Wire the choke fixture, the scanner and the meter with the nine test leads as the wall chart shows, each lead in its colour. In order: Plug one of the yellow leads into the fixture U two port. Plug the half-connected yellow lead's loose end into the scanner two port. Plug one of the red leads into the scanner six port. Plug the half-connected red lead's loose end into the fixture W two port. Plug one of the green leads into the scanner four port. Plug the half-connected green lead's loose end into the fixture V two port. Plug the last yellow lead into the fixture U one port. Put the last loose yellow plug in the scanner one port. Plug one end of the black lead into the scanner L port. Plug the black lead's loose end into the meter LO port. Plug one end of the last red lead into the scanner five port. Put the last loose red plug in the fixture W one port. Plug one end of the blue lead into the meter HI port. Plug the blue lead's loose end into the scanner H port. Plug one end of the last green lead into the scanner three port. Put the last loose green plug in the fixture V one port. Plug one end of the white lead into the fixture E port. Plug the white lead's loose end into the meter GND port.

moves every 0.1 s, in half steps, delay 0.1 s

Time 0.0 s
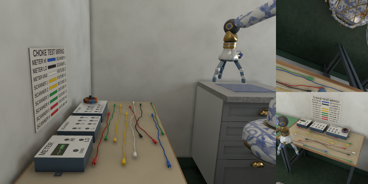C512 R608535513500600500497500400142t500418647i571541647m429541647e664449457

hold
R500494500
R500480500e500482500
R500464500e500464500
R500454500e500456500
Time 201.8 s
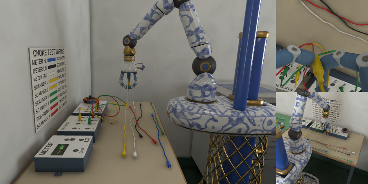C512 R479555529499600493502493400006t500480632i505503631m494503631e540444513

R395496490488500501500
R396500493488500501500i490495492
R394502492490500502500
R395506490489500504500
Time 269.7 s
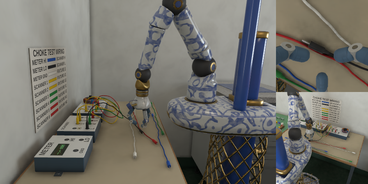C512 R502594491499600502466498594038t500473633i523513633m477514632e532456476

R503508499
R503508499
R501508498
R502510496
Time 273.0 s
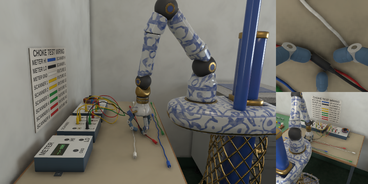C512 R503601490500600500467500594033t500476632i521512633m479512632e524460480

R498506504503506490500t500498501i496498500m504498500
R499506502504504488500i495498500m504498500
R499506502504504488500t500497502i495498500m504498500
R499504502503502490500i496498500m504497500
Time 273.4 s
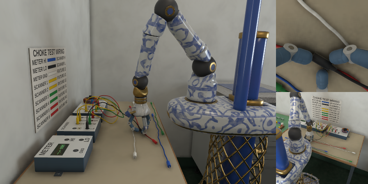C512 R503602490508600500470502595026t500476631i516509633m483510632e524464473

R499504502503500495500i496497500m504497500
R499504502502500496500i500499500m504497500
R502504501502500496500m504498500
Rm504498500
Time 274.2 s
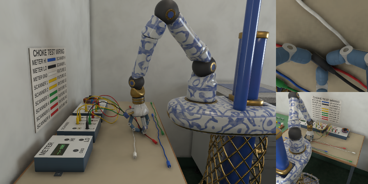C512 R503601491513599501471502596020t500475632i513507633m488507632e525464470

R502476501m501500500
R500486500
hold
Ri499499500
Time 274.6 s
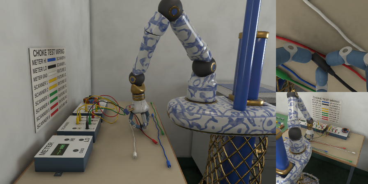C512 R504597491513599502471502596020t500475633i513507633m487507632e528462470

hold
R502498501t500502499i498499499m502500499
R500496500t500506497i493496495m508497496
R500492500t500511493i486492489m513493490
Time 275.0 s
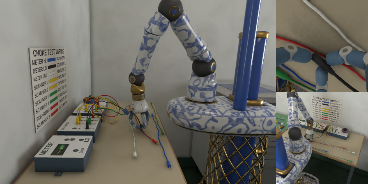C512 R504597491513599502471502596019t500476632i513507633m488507632e528462470

R500490500t500513492i482490484m517490485
R500490500m517491486
R500492500i483492487
R500492500t500513491m516493489
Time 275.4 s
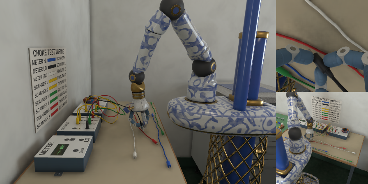C512 R504595491513599502471502596014t500478632i511504630m490504629e529461470

R500490500m517493489
R500492500t500514490i482492487m517493488
R500494500
Rt500514489m518493487
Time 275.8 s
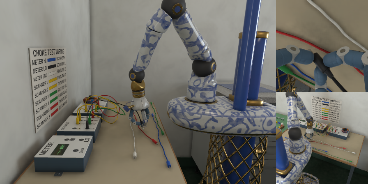C512 R504594491513599502471502596013t500479632i511504630m490504630e531460470

Rt500515489i481492486
Rt500515488m519492486
Rt500514489i482492487m518493488
R500494500t500511491i485494490m514495491
R496486500499500502500t500510492i487495492m512496493
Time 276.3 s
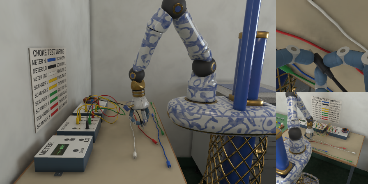C512 R504593491513599502471502596013t500479632i511505630m490504630e531459470

R478484504496500503500t500508493i489496494m511497495
R459486511496498504500i490496495m510497496
R442492513494496508500t500507494i491497495m509498496
R432498515492496512500t500506495i491497495
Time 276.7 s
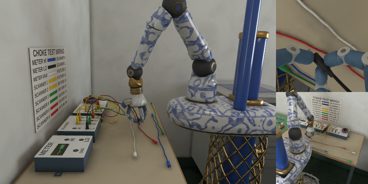C512 R497590492510600499470504595014t500479632i511505632m489505631e530459473

R439508514492496512500m508497495
R452518511494496508500t500508497i488494493m511494494
R472520506496498504500
R490518502498500504500t500507497
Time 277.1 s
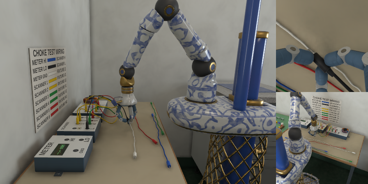C512 R485593495504600494467507594015t500479632i511505632m489505631e523462478

R500510500t500508496
R500502500499500502500i488495493
hold
hold
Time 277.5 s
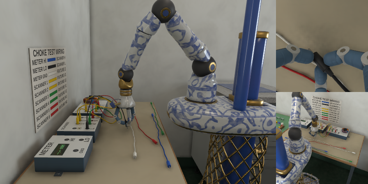C512 R484595495502600493467507594014t500479634i511505632m489504632e522463479

hold
R500504500
R500508500
R500510500
R502510501
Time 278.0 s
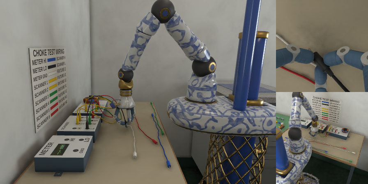C512 R484596495502600493466507594014t500479634i511505632m489504632e521464479

R502510501
R500510500
R498510499
R500508500
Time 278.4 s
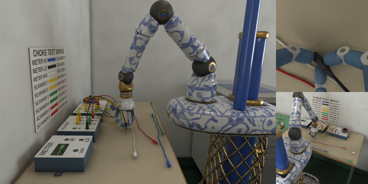C512 R484598495502600493467507594014t500479634i511505632m489504632e519465479

R500508500
R500510500
R499510502
R500498500
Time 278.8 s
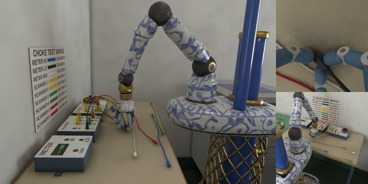C512 R484600495502600493467507594014t500479633i511505633m489505632e518466480

hold
hold
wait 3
Ri489495493m511496494
Rt500504497i496499496m504500497
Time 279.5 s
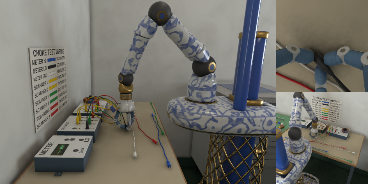C512 R484600494502600493467507594014t500479634i511505633m489504632e519466480

Rt500498498i506505499m494506499
Rt500494500i512508500m488509500
Rt500493500i512508500m487509500
Rt500496501m491505501
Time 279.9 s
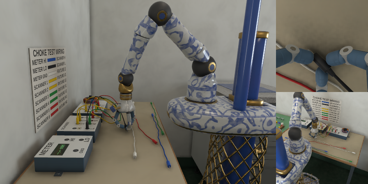C512 R484600495502600493467507594028t500475633i518510632m482510632e519466480

Rt500499500i503502501
Rm499500501
hold
hold
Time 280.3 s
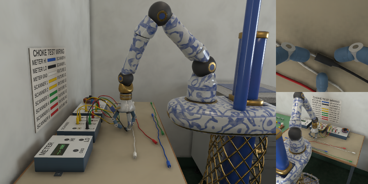C512 R484600494502600493467507594038t500473633i524513633m476514633e519466480

hold
hold
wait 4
R499498502
R499492502
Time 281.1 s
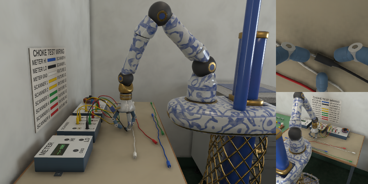C512 R484600495502600493467507594038t500473633i523513633m476514633e519466480

R500484500
R503476499
R503472499
R500472500
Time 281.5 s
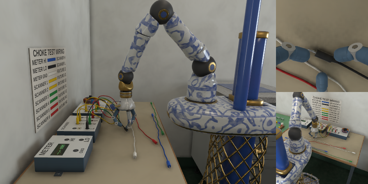C512 R484596495502600493466507594038t500473633i523513633m476514633e522462479

R500474500
R500478500
R500484500
R500492500
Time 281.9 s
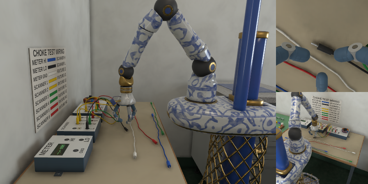C512 R484590495502600493467507594038t500473633i523513633m476514633e525460479

R500498500
hold
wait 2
R499504502502498501500
R499508502
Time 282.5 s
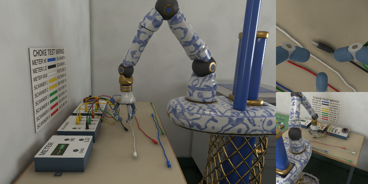C512 R484590495502600494466507594038t500473633i523513633m476514633e525460479

R500510500504498502500
R499510502504496502500
R499510502504496502500
R499510502
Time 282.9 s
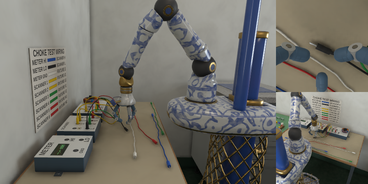C512 R484592495501600496464504593038t500473633i523513633m476514633e524461478

R499510502502498501500
R499510502504496502500
R501510503504496502500
R501508503504498502500
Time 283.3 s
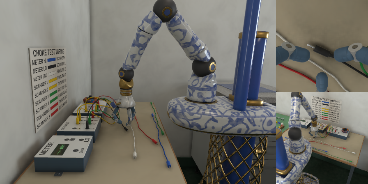C512 R484595495500600498462502592038t500473633i523513633m476514633e523463477

R499508502504498502500
R499510502504496502500
R499510502
R499510502502498501500
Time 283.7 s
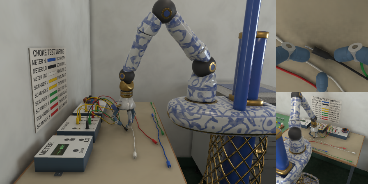C512 R484597496499600501460499592038t500473633i523513633m476514633e522464476

R500510500
R500510500
R500510500
R500510500
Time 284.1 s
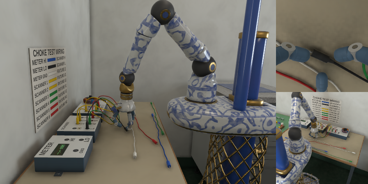C512 R484599496499600501459498591038t500473633i523513633m476514633e520465477

R500510500
R500510500
R500510500
R501510503i500500499
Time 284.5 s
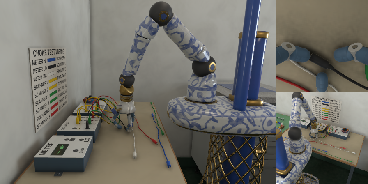C512 R484601496499600501459498591038t500473632i523513633m476514633e519467477

R499498502
hold
hold
hold
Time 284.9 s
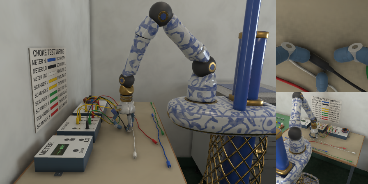C512 R484601496499600501459499591038t500473632i523513632m476514633e519466477

hold
hold
hold
hold
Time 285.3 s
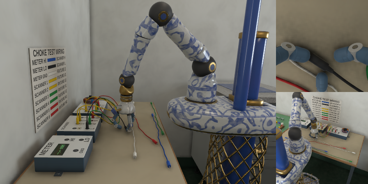C512 R484601496499600501459498591038t500473632i523513632m476514633e519466477

hold
Rt500500501
hold
hold
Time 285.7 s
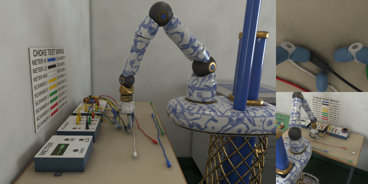C512 R484601496499600501459498591038t500473633i523513632m476514633e519466477

hold
hold
R502504501499504497500t500501500i499500500m502499499
R504508502496508496500t500505500i496498501m505497500
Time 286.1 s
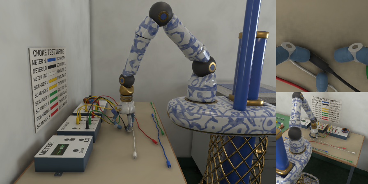C512 R484601496499600501460499592038t500473633i523513632m476514633e519467477

R504508502495510497500i496498500
R503506504496512500500t500503501i496498500m504498500
R502508505494512499500t500497501i495497500m505497500
R502508505493510496500m505497500
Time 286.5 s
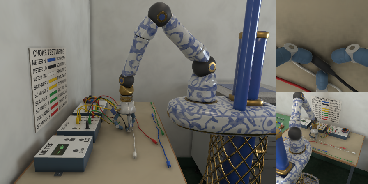C512 R485602496501600497467503594029t500477631i519511633m481511633e517467480

Ri496497500
Ri495497500m505497500
Ri495497500m505497500
R499506502500500500500i495498500m505497500
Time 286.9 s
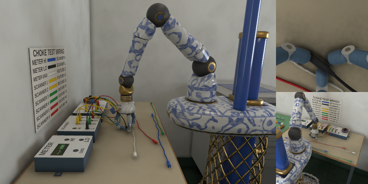C512 R485602496502600494471507595023t500474631i514508633m486508633e517467481

Ri495497500m501500500
R500502500t500501502i499499499m502499499
R500494500t500502502i499500499
R500486500i499500498m503499498
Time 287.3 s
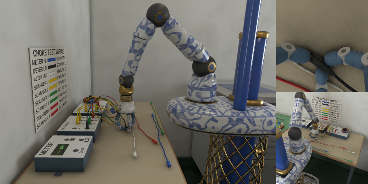C512 R485602496503600494471507595020t500474631i512506634m488507634e517467481

R500478500t500502500
R500478500t500502500i497499499m503498499
R500488500
hold
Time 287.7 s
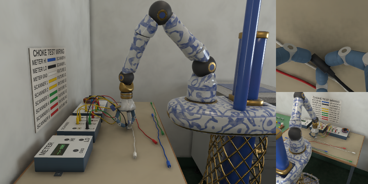C512 R485598496502600494471507595018t500475633i512507633m488506633e520464481

R500498500t500502499m504498498
hold
Rt500504498i495497497m506497496
R500496500t500510495i487493491m513493490
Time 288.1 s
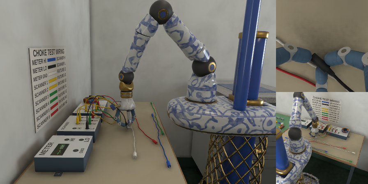C512 R485598496502600494471506595018t500476633i512506633m489506634e520464481

R500492500t500517490i479488482m521488481
R500490500t500520487i475486475m525486475
R500492500t500518489i479488480m521488480
R500492500
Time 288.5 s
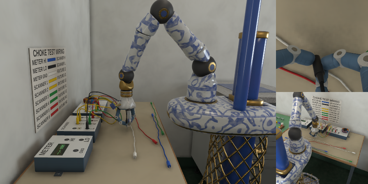C512 R485596496502600494471506595006t500481631i506503630m494503629e521463480

R500490500t500518489
R500490500t500519488i478487478m522487478
R500492500t500519487i477487477
hold
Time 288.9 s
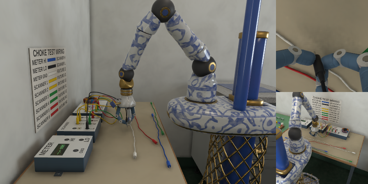C512 R485594496502600494470506595005t500481632i506503631m495503631e522462480

R500498500t500520487m523487477
hold
hold
R507496495t500519487i477487478m523487478
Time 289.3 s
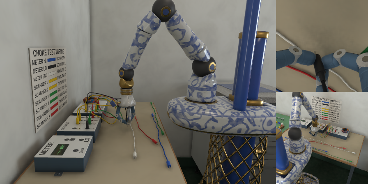C512 R485594496502600494470506595005t500482632i506504632m495503632e522462480

R516490486t500516489i480488481m520488481
R529480470t500515491i481489484m518489484
R540470455t500514491i483489485m517489485
R540456442502500501500t500513492i484490486m516490486
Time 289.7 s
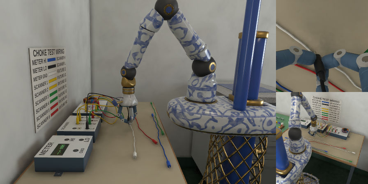C512 R489591491502600494470506595005t500482633i506504632m495503632e529457477

R533444429504502502500i484491487m515491487
R522434421506502501500t500512493i485491488m515491488
R510430422509500500500m514491488
R498428423509500500500i486491488
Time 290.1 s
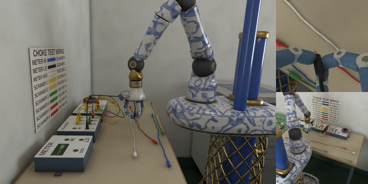C512 R496577475501600498471502596005t500481633i506504633m495503632e548449470

R487430424508500502500m514492489
R471432425510500503500
R456438427512500504500
R438450433512500504500t500512493i486492489
